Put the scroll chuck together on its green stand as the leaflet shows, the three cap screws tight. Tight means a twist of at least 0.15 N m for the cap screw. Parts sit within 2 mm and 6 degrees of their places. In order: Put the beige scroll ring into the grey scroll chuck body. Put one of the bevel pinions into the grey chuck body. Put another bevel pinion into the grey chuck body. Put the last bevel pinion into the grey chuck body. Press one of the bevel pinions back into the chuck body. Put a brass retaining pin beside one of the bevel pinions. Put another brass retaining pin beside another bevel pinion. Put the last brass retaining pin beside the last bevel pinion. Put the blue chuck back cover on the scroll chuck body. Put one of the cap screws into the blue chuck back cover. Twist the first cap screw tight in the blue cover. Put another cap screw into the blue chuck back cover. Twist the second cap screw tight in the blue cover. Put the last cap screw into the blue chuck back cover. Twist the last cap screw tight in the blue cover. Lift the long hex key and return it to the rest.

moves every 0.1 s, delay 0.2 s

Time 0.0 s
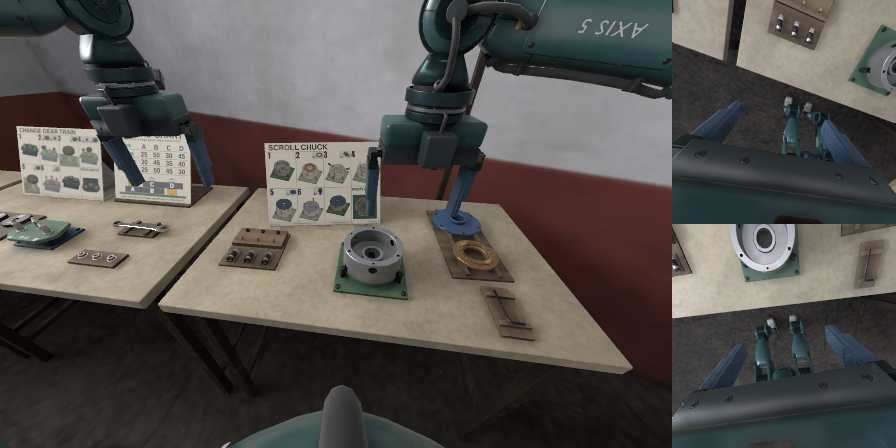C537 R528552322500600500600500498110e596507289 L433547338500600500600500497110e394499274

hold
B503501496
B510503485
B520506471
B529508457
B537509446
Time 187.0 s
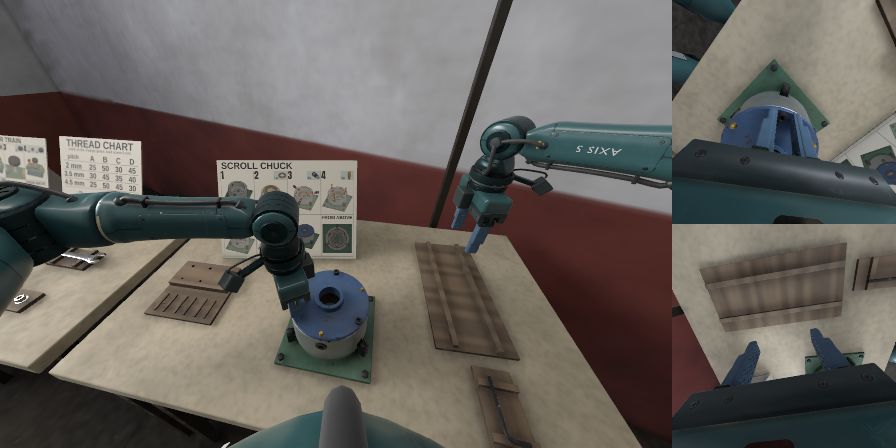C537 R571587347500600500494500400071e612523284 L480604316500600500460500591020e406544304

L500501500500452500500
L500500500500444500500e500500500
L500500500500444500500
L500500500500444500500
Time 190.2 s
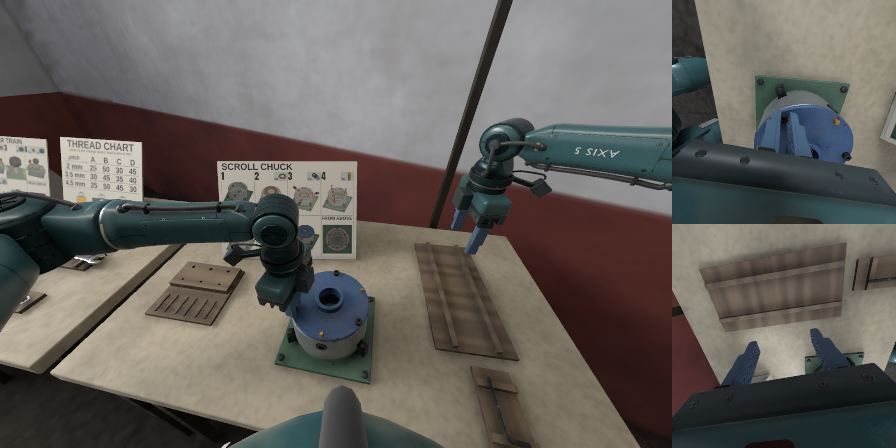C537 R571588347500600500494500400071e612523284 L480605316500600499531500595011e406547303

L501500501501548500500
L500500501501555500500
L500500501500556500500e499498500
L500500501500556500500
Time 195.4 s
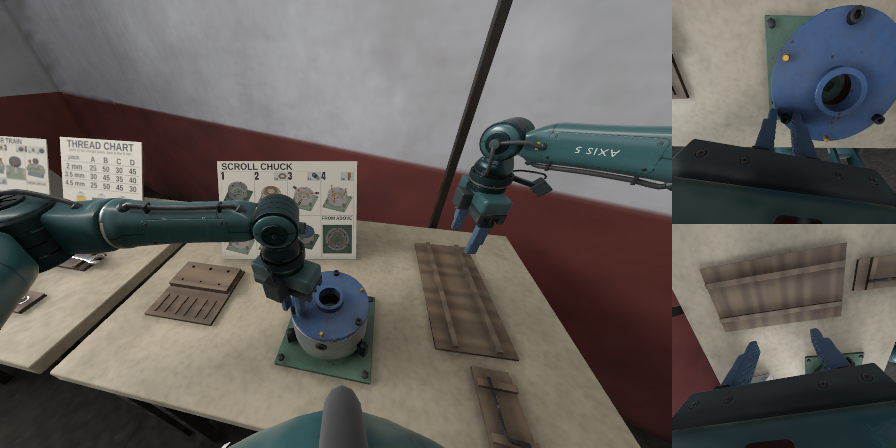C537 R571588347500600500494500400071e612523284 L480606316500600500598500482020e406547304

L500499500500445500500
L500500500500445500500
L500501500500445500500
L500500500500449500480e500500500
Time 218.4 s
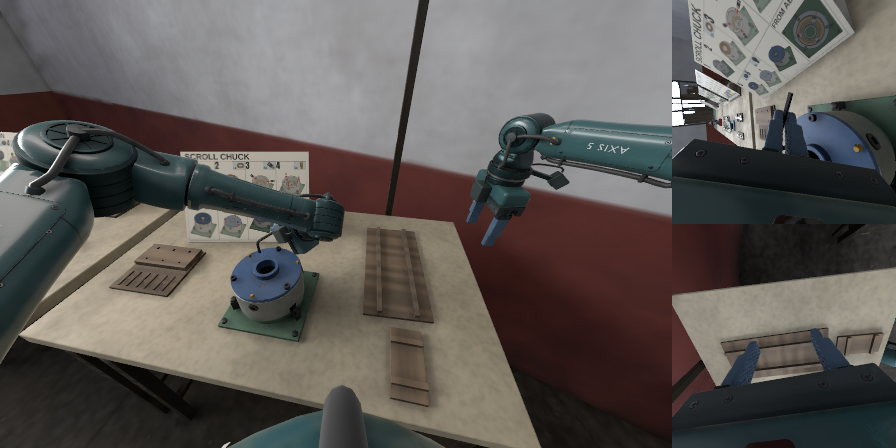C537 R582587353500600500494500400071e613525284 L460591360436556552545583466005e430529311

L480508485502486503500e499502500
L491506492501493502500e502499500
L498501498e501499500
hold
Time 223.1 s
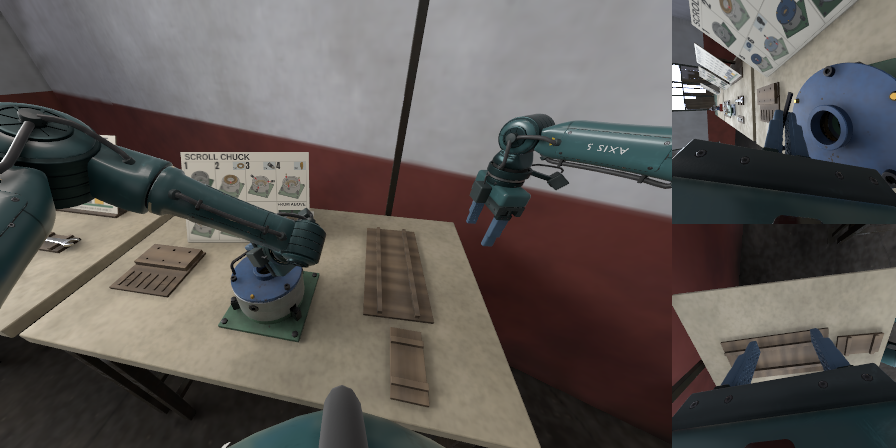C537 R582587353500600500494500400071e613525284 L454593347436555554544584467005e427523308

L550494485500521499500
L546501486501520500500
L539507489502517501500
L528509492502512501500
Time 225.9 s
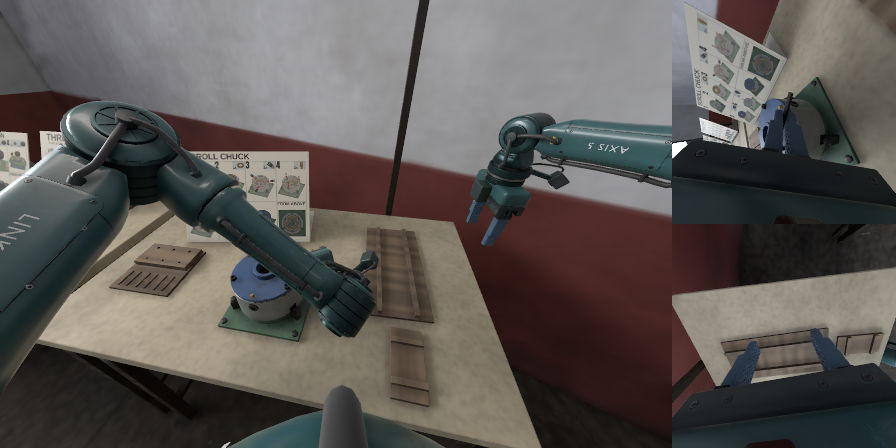C537 R582587353500600500494500400071e613525284 L486598337466553578524585453005e446525311

L501502498499505500500
L501502497500507500500
L502501496500508500500
L502501496500509500500
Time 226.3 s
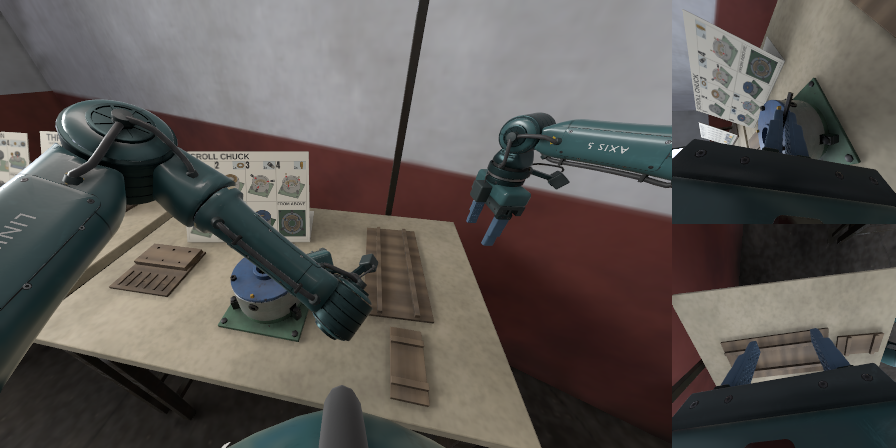C537 R582587353500600500494500400071e613525284 L486598337470553579522585451005e445525311

L502501495499510500500
L502501494499510500500
L502501493499510500500
L502501493499510500500
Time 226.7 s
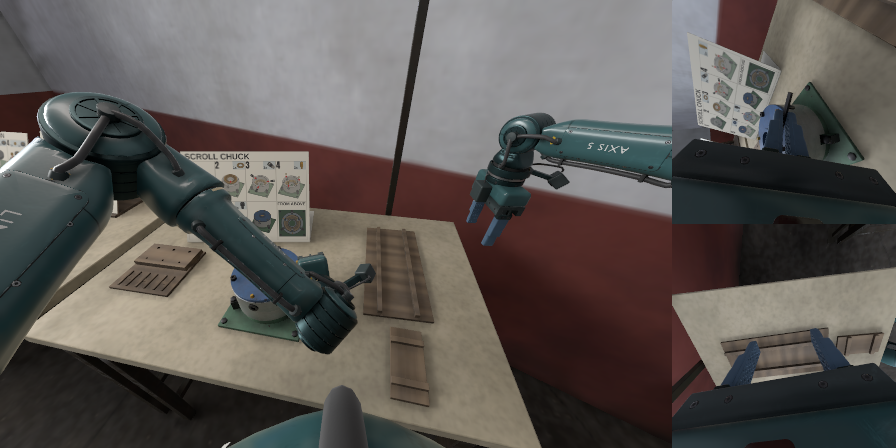C537 R582587353500600500494500400071e613525284 L487598335481553583515585449005e442523310

L501501493499509500500
L501501492499509501500
L501501493499507501500e497494498
L500501496499501501500e501497500
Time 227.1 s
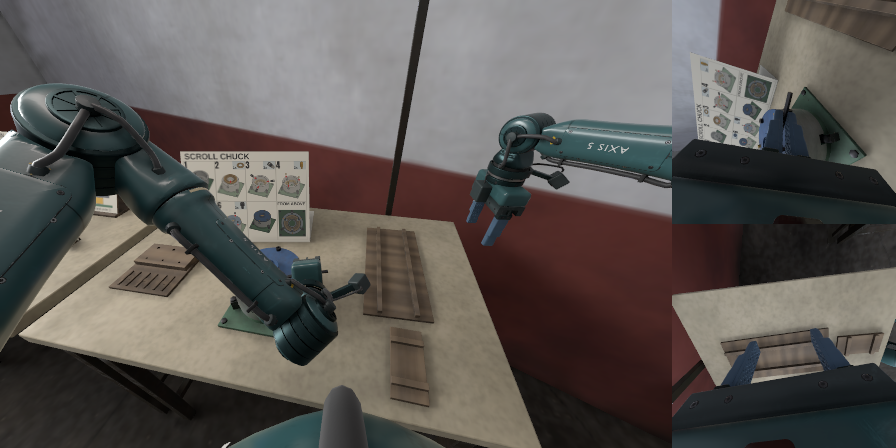C537 R582587353500600500494500400071e613525284 L487598333494552585507585448005e438521309

L500501500498494501500e506501501
L499501503499491500500
L499500504500491500500
L499500503500494500500
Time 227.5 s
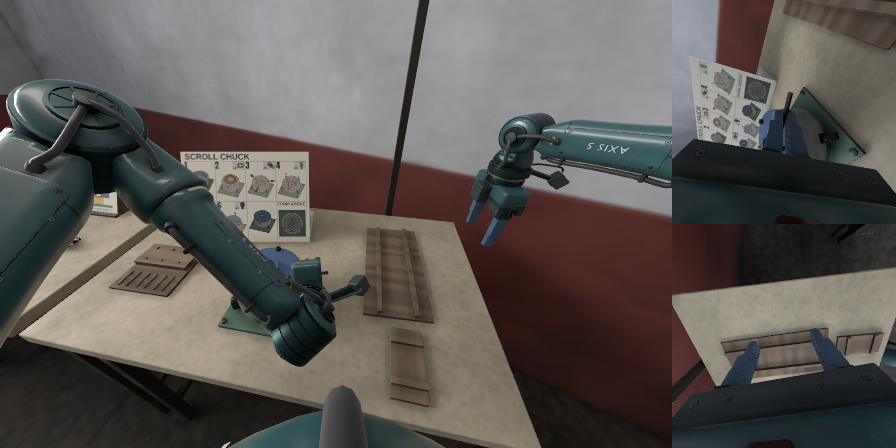C537 R582587353500600500494500400071e613525284 L487598334490553584509585448005e440521310

hold
hold
hold
hold
hold
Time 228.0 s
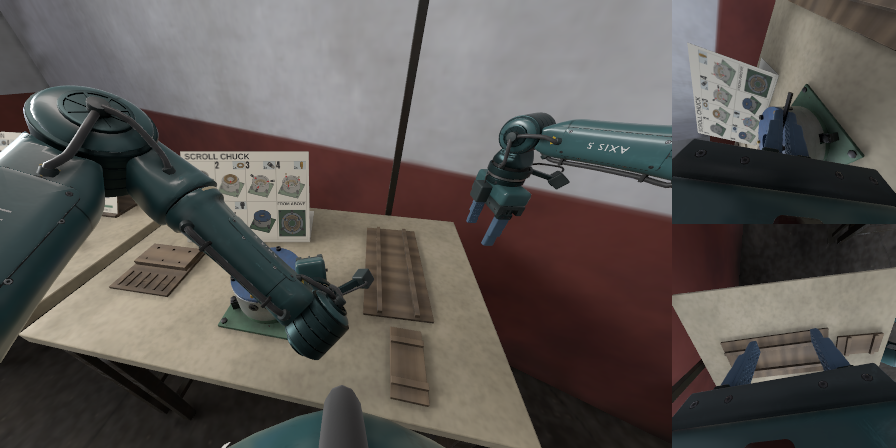C537 R582587353500600500494500400071e613525284 L487598334486553584512585448005e441522310

L499500501
hold
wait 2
L499497501
L499494501
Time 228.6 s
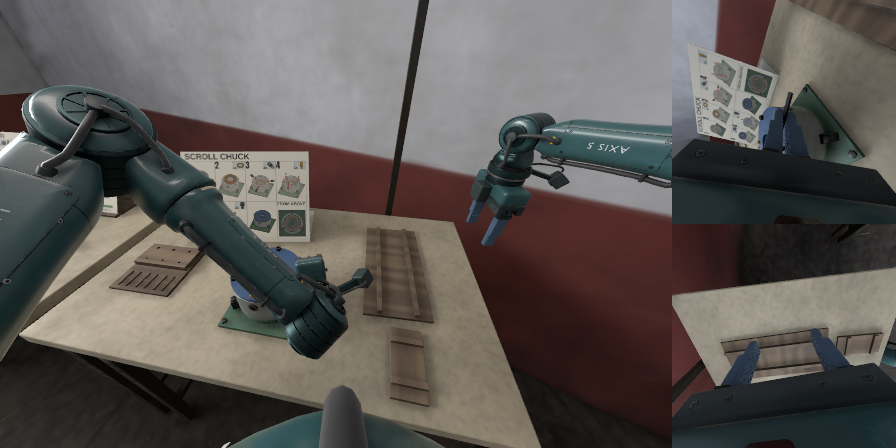C537 R582587353500600500494500400071e613525284 L487598335486553584512585448005e441522310

L500491500
L500490500
L500493500
L500497500
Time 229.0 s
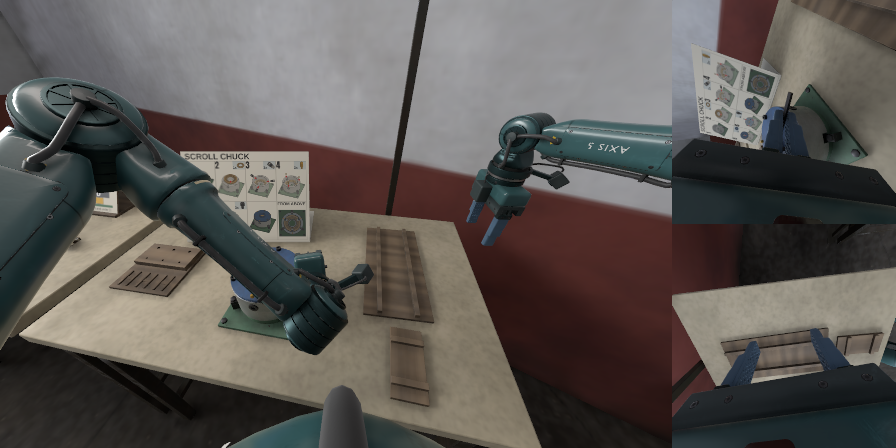C537 R582587353500600500494500400071e613525284 L487595335486553584512585448005e440520309

hold
hold
L509499496495497491500
L519498490489494482500e488503500
L530501483482490472500e484510502
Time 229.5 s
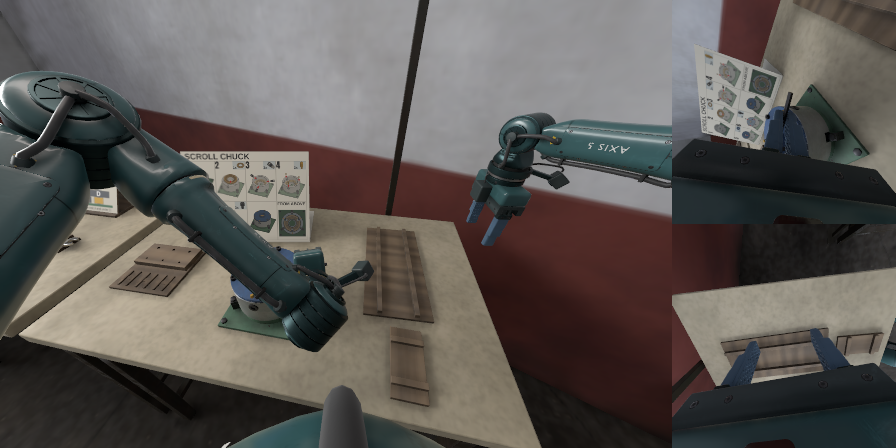C537 R582587353500600500494500400071e613525284 L487594335486553584512585448005e439519309

L540506477477487464500e483521504
L544515475473483462500
L543524476472482465500
L540531477472482470500
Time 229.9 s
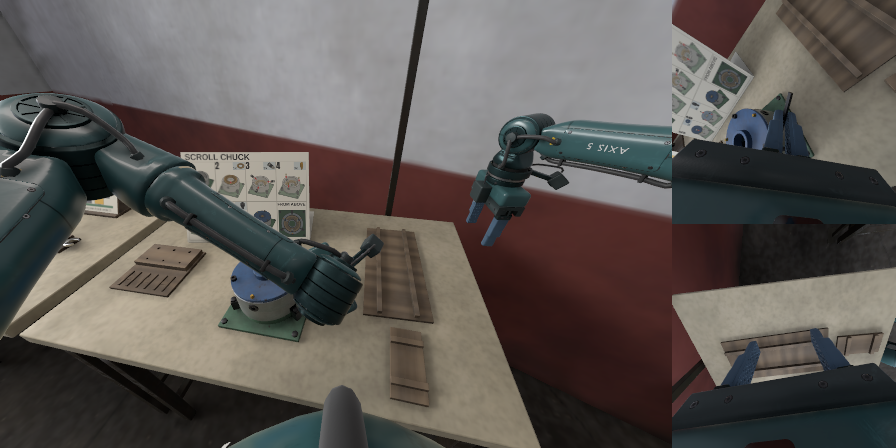C537 R582587353500600500494500400071e613525284 L499595328500575566550557435005e433524310

L537534478472483474500
L536535478472483476500e498546500
L535535479472483478500
L533533479472484481500
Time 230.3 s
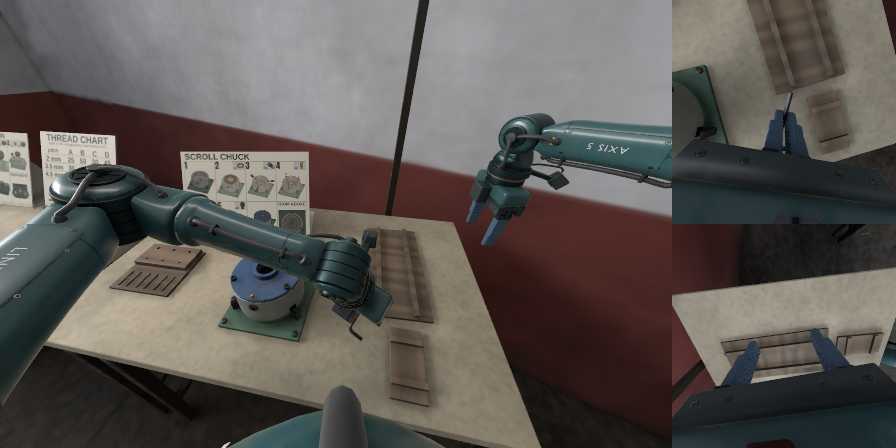C537 R582587353500600500494500400071e613525284 L517607318526591534582498442005e430544312

L530530481473486485500
L523522486479489489500
L515514490486493493500
L507507494493497497500
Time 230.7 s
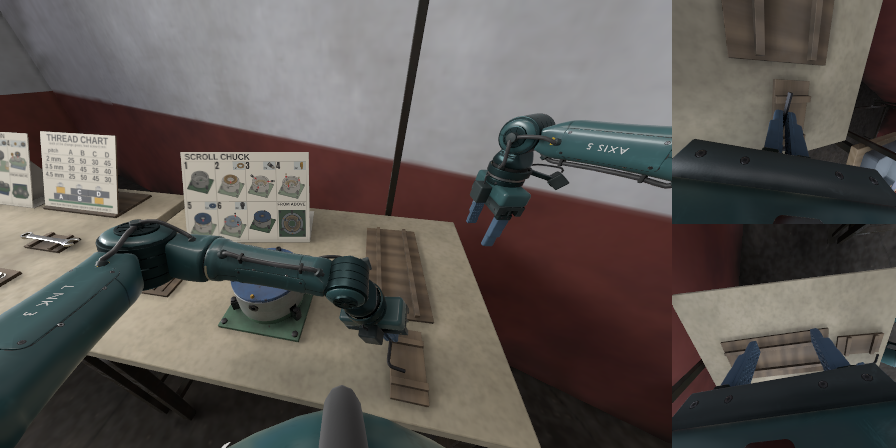C537 R582587353500600500494500400071e613525284 L531621309546588505586456473005e431564310

hold
hold
L500500500500500500500
L500501500
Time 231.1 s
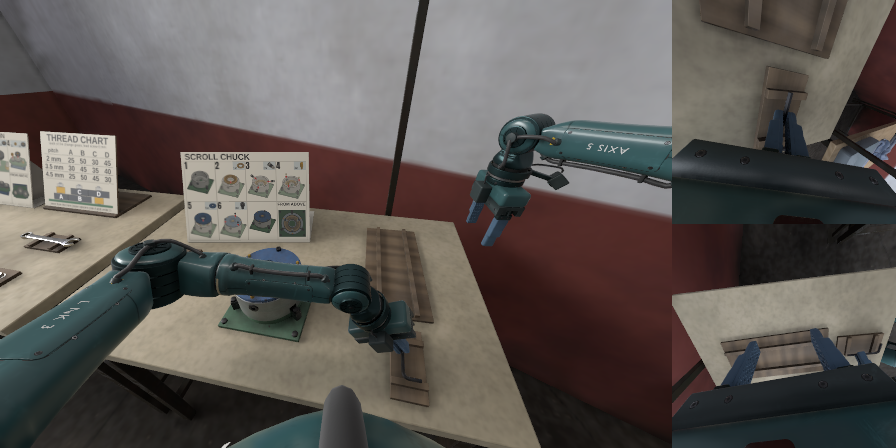C537 R582587353500600500494500400071e613525284 L535625307552585496584448485005e432570308

L500506500
L499511499
L499508498
L500503499
hold
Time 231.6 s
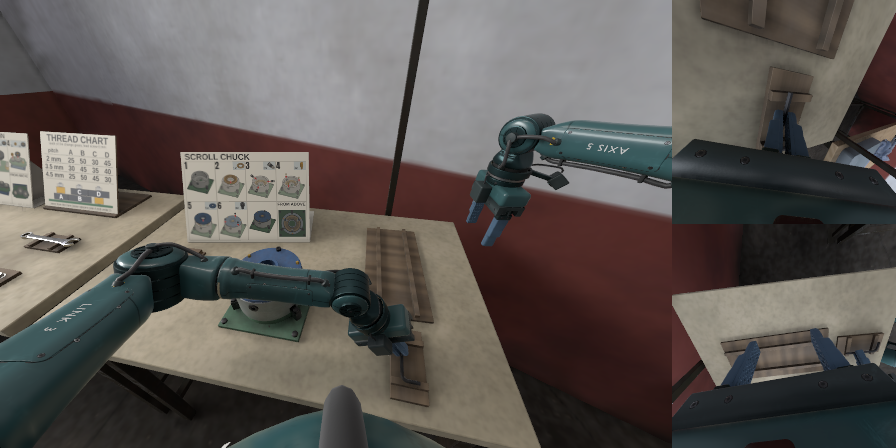C537 R582587353500600500494500400071e613525284 L535628306552585496584448485005e432571308

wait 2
L500499500500500500510
L500499500500500500507
L500500500
hold
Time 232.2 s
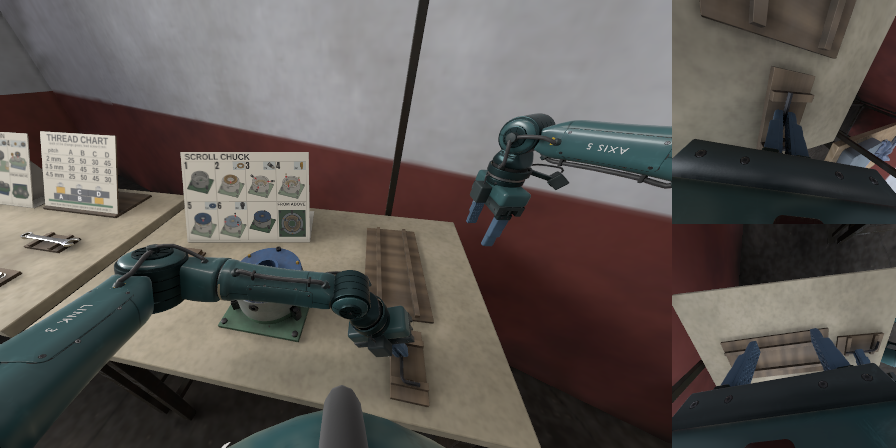C537 R582587353500600500494500400071e613525284 L535628306552585496584448485008e432572308

L498497500
L494490501
L492485501
L491483501e492486503
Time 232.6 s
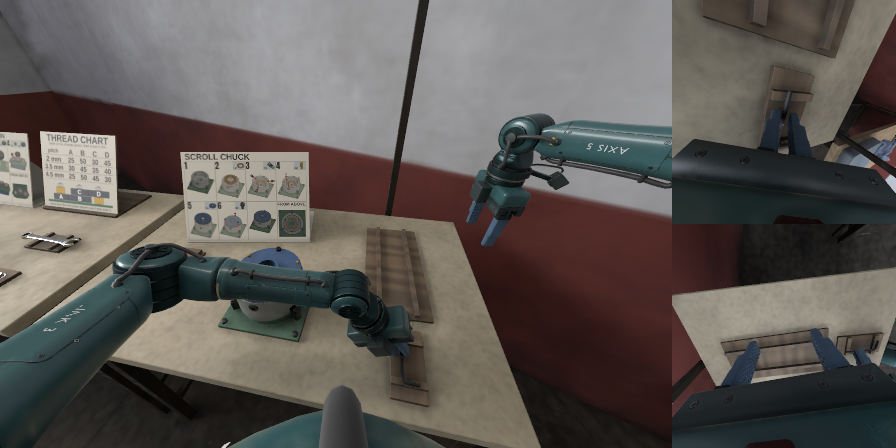C537 R582587353500600500494500400071e613525284 L534626306552585496584448485012e431570308

L493477500500500500512
L497468500
L499462500500500500520
L499460500
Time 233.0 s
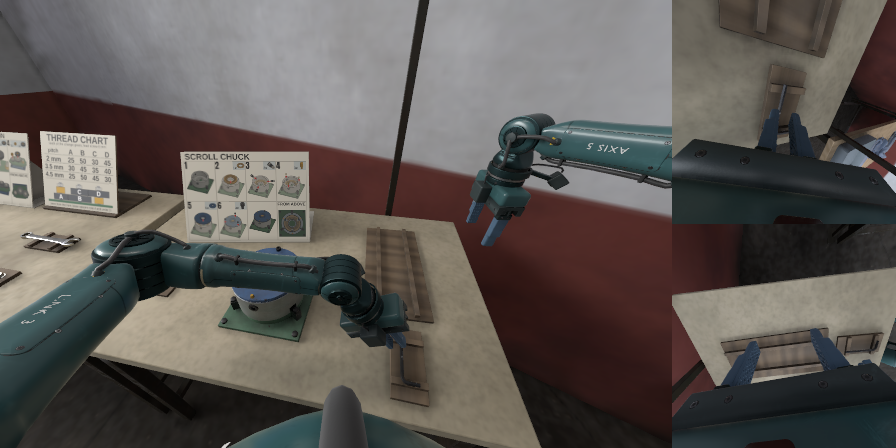C537 R582587353500600500494500400071e613525284 L531616306552585497584448485024e428564309

L500466500499500500507
L500475501
L500485500500500500500
L500494500
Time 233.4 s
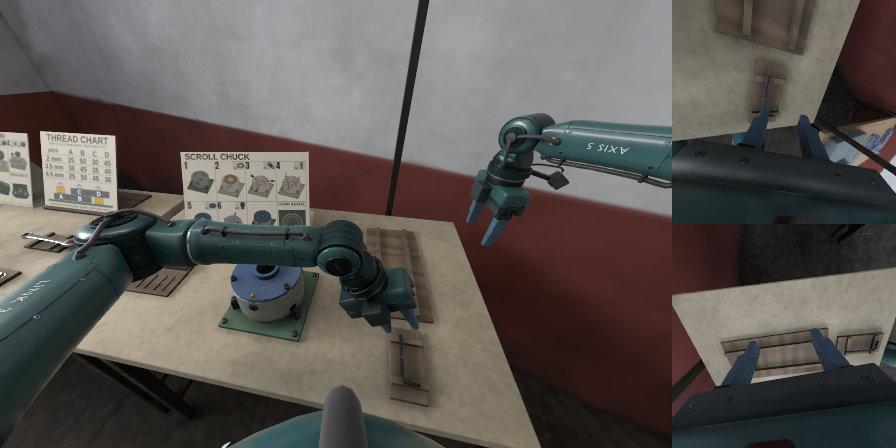C537 R582587353500600500494500400071e613525284 L531602307552585496584448485040e427558311

hold
hold
hold
hold
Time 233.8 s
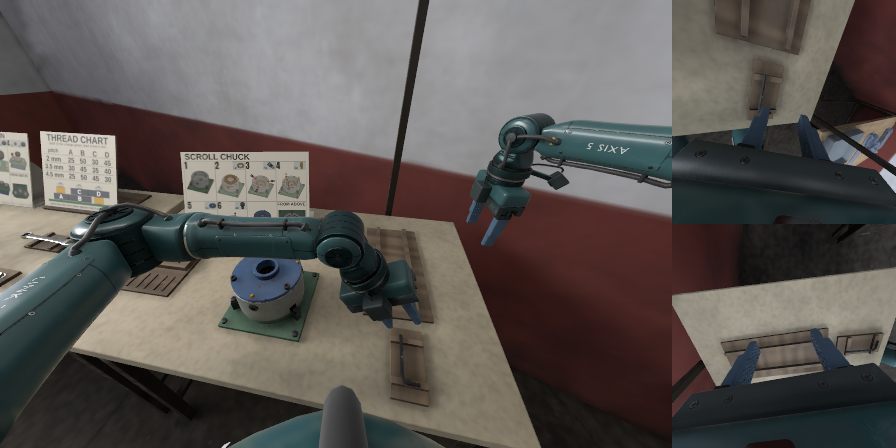C537 R582587353500600500494500400071e613525284 L531599307552585497584448485040e428556311

hold
hold
hold
hold
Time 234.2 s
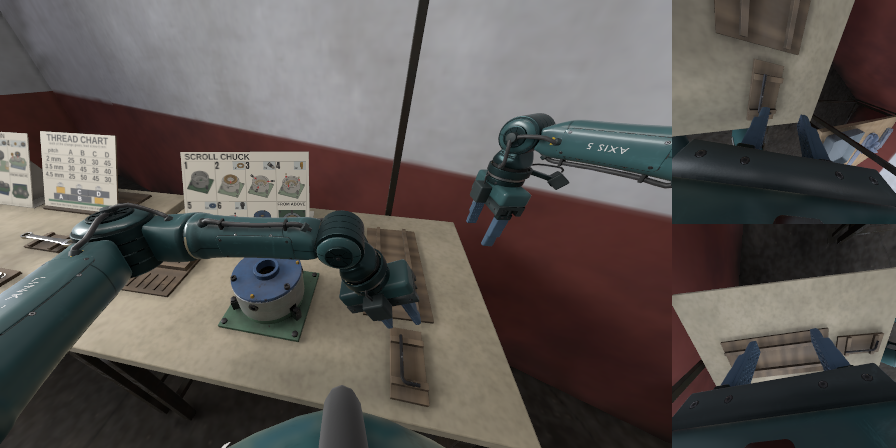C537 R582587353500600500494500400071e613525284 L531599307552585497584448485040e428556311

hold
hold
hold
hold
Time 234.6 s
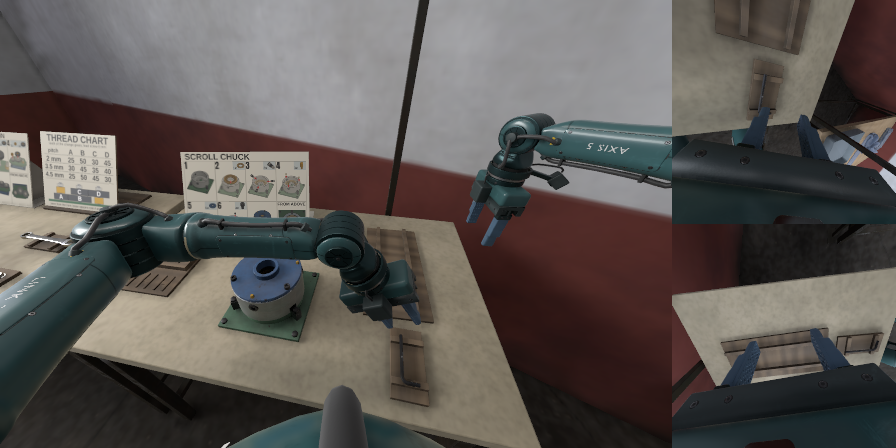C537 R582587353500600500494500400071e613525284 L531599307552585497584448485040e428556311

done
